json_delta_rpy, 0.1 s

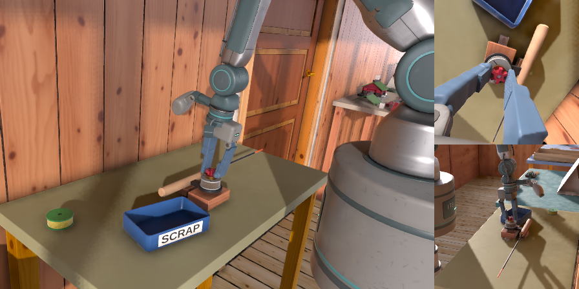R 490 4 93, 14 0 -99, 99 -3 14, 29. Camera 1 755 466, 50 -80 -32, -82 -56 11

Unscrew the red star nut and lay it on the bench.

{"arm": {"position": {"x": -0.4, "y": 1.2, "z": 0.0}, "rotation": {"roll": 0.0, "pitch": 0.0, "yaw": 4.8}, "grip": 0.01}}
